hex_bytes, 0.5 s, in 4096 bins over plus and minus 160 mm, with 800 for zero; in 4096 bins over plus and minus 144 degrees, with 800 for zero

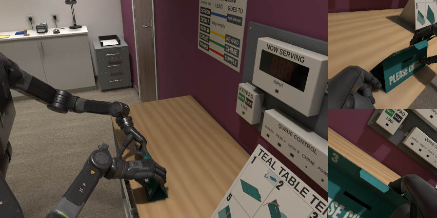R -52 646 700, 37 91 17, 89 -40 23, 33, tips 15 22 124, 21 70 125, 5 70 125, -12 69 121, -28 69 109. L -142 667 850, -20 69 -69, -98 -14 14, 65, tips 15 12 123, 13 -92 126, 6 -43 74, -10 -40 67, -21 -39 60. Base. Camera 695, -1 46 89, 100 3 0

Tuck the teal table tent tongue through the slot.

805802802800800800CF38008008008008008008008008007FB80C8078008008008B979D5978697ED7A242E80080080081F7667E9800800800800800800800800800800800800
